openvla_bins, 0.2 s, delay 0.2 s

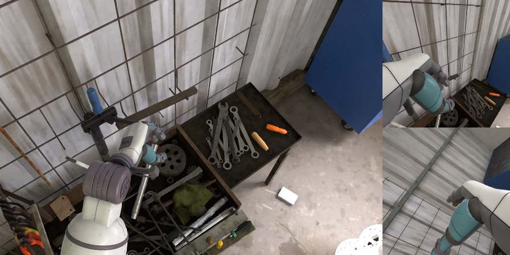R 492 -138 837, -88 -42 20, 47 -76 45, 119, tips 21 -14 152, 30 130 154, 6 130 155. L -88 52 1070, 45 21 87, 19 93 -32, 35, tips 22 -31 153, 30 -86 154, 6 -86 155. Camera 1495, 3 -46 -89

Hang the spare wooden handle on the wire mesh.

128 128 128 128 128 128 255 128 128 128 128 128 128 128 128 128 156 124 153 129 126 151 74 128 128 128 128 128 128 128 128 128
